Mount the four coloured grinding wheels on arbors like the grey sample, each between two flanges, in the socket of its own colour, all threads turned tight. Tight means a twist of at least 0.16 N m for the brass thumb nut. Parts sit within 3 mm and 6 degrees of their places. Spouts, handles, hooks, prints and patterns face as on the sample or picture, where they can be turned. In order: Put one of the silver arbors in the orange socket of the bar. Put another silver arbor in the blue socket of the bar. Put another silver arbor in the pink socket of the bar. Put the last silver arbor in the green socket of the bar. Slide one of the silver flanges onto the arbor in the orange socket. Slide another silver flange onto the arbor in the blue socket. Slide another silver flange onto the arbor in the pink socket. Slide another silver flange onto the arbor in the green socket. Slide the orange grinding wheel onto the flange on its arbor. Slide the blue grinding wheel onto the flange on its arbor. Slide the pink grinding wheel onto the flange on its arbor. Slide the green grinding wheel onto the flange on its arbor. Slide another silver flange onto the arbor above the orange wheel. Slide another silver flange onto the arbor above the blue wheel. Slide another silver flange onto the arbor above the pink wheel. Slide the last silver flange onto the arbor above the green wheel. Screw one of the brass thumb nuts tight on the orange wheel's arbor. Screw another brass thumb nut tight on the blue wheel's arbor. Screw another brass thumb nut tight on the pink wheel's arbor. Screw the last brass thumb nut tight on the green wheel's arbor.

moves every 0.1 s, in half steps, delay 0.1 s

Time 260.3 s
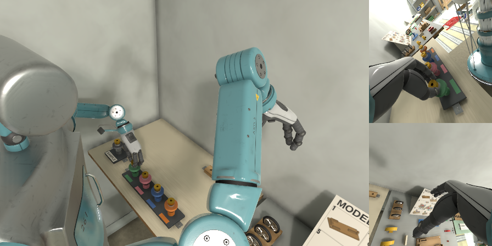C536 R550593364500600500598500521096t515488623i521606624m504606625e511586300 L453694451500600500429500570019t516472624i524439625m506437625e370632457

hold
L504502497t499494499i499502500m500504499
L505502496t499500500i500501500m500501500
L505502494t500501500i500499500m500499500
L508502493t500501500i500498500m500498500
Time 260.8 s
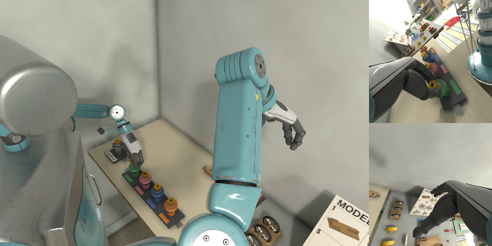C536 R550593364500600500598500521096t515488623i521606624m504606625e511586300 L453694450500600500429500570021t515475625i524439625m506437625e370632457

L509500491i500496500m500497500
L510500494500498500500t500500499i500496500m500496500
L515500501500486500500t499505499i500489500m500491500
L523500507500474500500t499505499i500490500m500492500
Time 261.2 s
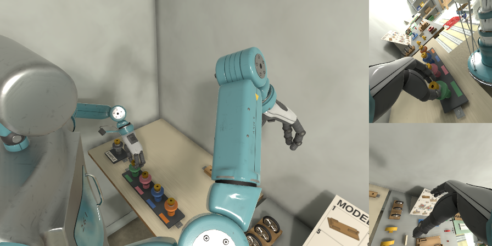C536 R550593364500600500598500521096t515488623i521606624m504606625e511586300 L455694450499600500426499568033t517480624i524433625m506432625e371632458

L527500509500468500500t498504499m500494500
L528500507500466500500
L526500502501466498500t498498500
L524500497501466498500t498495500
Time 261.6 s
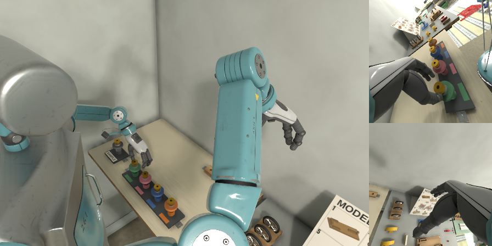C536 R550593364500600500598500521096t515488623i521606624m504606625e511586300 L460694451499600500413499548048t515489624i524426625m506426625e371635456

L521500490500466500500t500493500
L516500486500466500500t502490500
L507500481498466499500t505489500
L498500479498466499500t508489500
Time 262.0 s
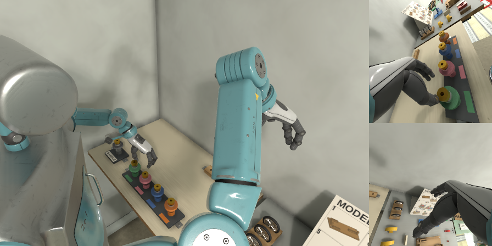C536 R550593364500600500598500521096t515488623i521606624m504606625e511586300 L463694450499600500404499526043t508484624i524426625m506426625e370639452

L487500482498468499500t509493501
L476500485500472500500t512497501
L471502494t510503501
L470504501499494502500t506507501
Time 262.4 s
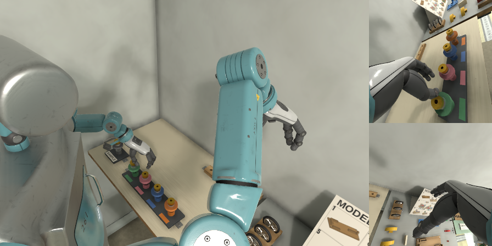C536 R550593364500600500598500521096t515488623i521606624m504606625e511586300 L461694447500600500400500509031t518472623i524426625m506426625e366643444

L473504509499498502500t502510501
L478502513t499511501
L485502520t497509501
L494502521t496503500
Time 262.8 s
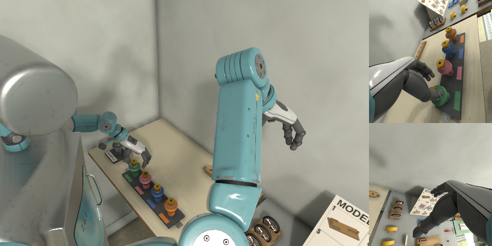C536 R550593364500600500598500521096t515488623i521606624m504606625e511586300 L456694450499600500400499508042t520483624i524426625m506426625e362640443

L504500522t495500500
L511500519t496498500
L517500515t496497500
L521500511t495495500
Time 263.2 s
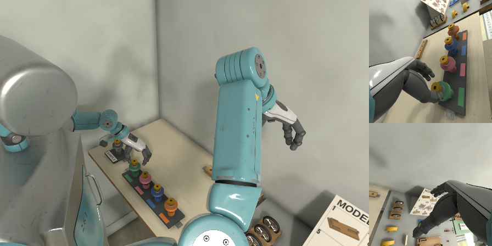C536 R550593364500600500598500521096t515488623i521606624m504606625e511586300 L457695453499600500400499508046t517487625i524426625m506426625e364640445

L527500505
L530500495t497491499
L526498484t500490499
L519498476t503490499
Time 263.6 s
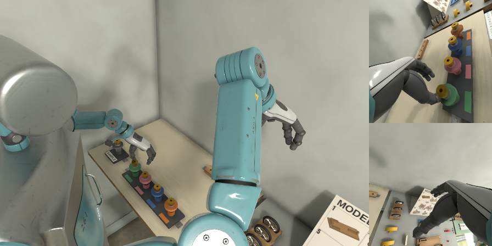C536 R550593364500600500598500521096t515488623i521606624m504606625e511586300 L462695453499600500400499508044t509485624i524426625m506426625e368642448

L507498470t506491499
L494500468t508494500
L481502472t509498500
L473504482t508503501
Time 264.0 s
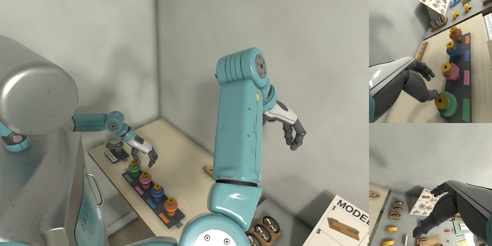C536 R550593364500600500598500521096t515488623i521606624m504606625e511586300 L463694448499600500400499508031t513472623i524426625m506426625e367643446

L470504493t507507501
L472504502t504510502
L477504510t501512502
L482502518t497512502
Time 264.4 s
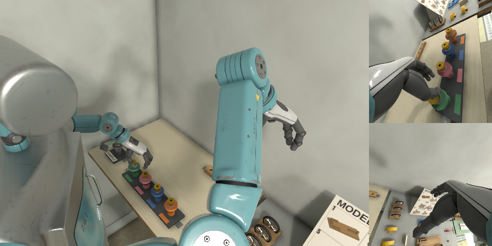C536 R550593364500600500598500521096t515488623i521606624m504606625e511586300 L457694448499600500400499508037t521478624i524426625m506426625e363640444

L489502521t495509501
L498500521t495503500
L506500519t496499500
L513500518t498496500
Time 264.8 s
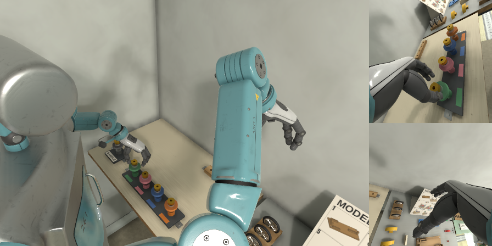C536 R550593364500600500598500521096t515488623i521606624m504606625e511586300 L456695452499600500400499508045t516485625i524426625m506426625e363639445

L519500512t498495499
L524500506t499494499
L526500498t500493499
L527500491t501490499
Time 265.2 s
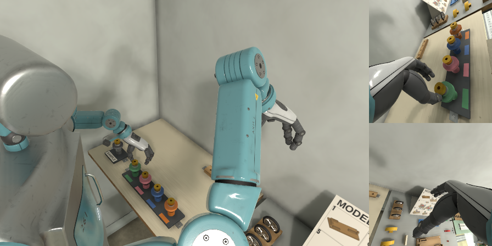C536 R550593364500600500598500521096t515488623i521606624m504606625e511586300 L460695454499600500400499508046t512487624i524426625m506426625e367640448

L522500480t503489499
L515500472t506490500
L501498467t507492500
L487500469t509496500
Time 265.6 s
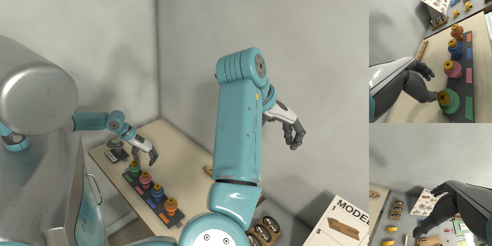C536 R550593364500600500598500521096t515488623i521606624m504606625e511586300 L464694450499600500400499508034t511475623i524426625m506426625e369642448

L475502478t508501501
L472504488t506505501
L472504497t503508501
L475504505t501510501
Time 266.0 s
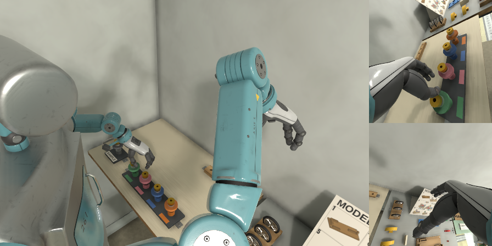C536 R550593364500600500598500521096t515488623i521606624m504606625e511586300 L459694447499600500400499508031t520472623i524426625m506426625e365641445

L478504513t498511501
L483502520t496510501
L491502522t494509501
L499500524t493506501
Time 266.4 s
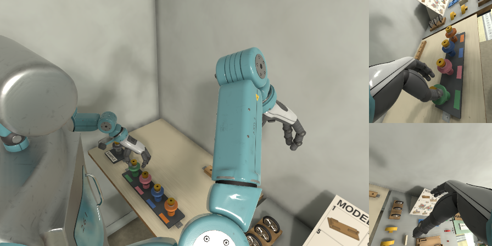C536 R550593364500600500598500521096t515488623i521606624m504606625e511586300 L456695450499600500400499508042t521483624i524426625m506426625e362638444

L503500517t492503500
Lt496498500
Lt500495500
hold
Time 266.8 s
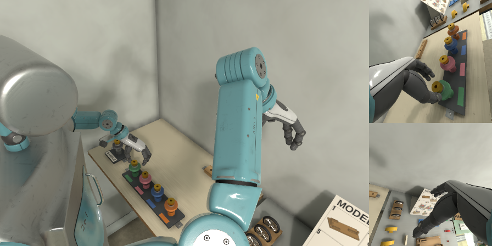C536 R550593364500600500598500521096t515488623i521606624m504606625e511586300 L456695453499600500400499508043t514484625i524426625m506426625e363638446

hold
L506500505t501497499
L515500510t501496499
L522502509t501496499
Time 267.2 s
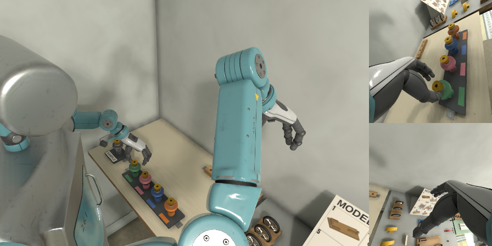C536 R550593364500600500598500521096t515488623i521606624m504606625e511586300 L457695454499600500400499508042t514483624i524426625m506426625e364638447

L526500502
L526500493t502493500
L525500486
L519500476t505491500
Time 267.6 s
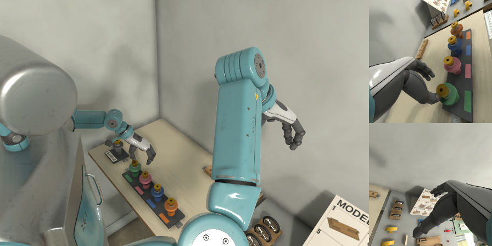C536 R550593364500600500598500521096t515488623i521606624m504606625e511586300 L462695454499600500400499508042t511483624i524426625m506426625e368640449

L509500469t507492499
L496500469
L482502473t508499500
L473502482t506503501
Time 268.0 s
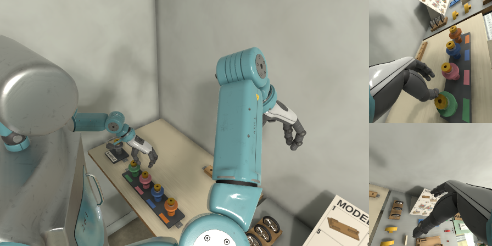C536 R550593364500600500598500521096t515488623i521606624m504606625e511586300 L463695448499600500400499508031t516472623i524426625m506426625e368641448

L471502494t504506501
L473504504t502508502
L475504510t499509502
L481504515t496510502
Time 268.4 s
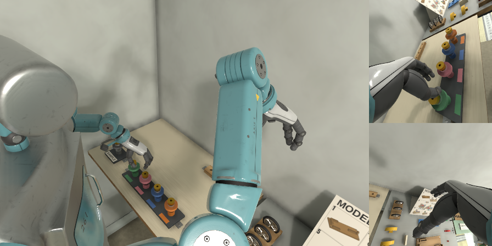C536 R550593364500600500598500521096t515488623i521606624m504606625e511586300 L458695448499600500400499508035t522476624i524426625m506426625e363639445

L486502522t495509501
L496502525t493507500
L504500527t493505499
L512500520t494501499
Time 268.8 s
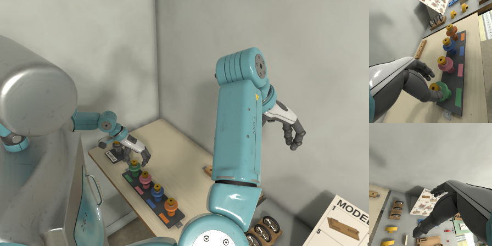C536 R550593364500600500598500521096t515488623i521606624m504606625e511586300 L456695452499600500400499508045t516486625i524426625m506426625e363637446

L518500514t496498499
Lt499496500
L505500503t501495500
Lt502494500
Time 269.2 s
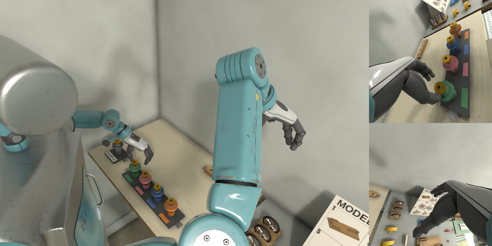C536 R550593364500600500598500521096t515488623i521606624m504606625e511586300 L459695454499600500400499508045t513486624i524426625m506426625e365638448

Lt502493500
Lt502493500
L504500497t503492500
L508500497t503492499
L512500495t503492499
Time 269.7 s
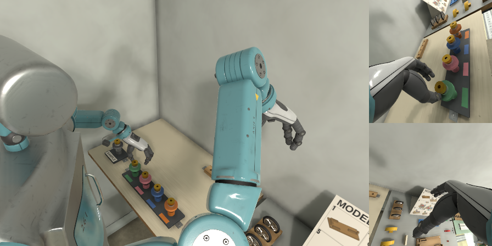C536 R550593364500600500598500521096t515488623i521606624m504606625e511586300 L459695454499600500400499508043t513484625i524426625m506426625e365638449

L514500494t504491499
L514500491
L512500490t506492499
L510500489
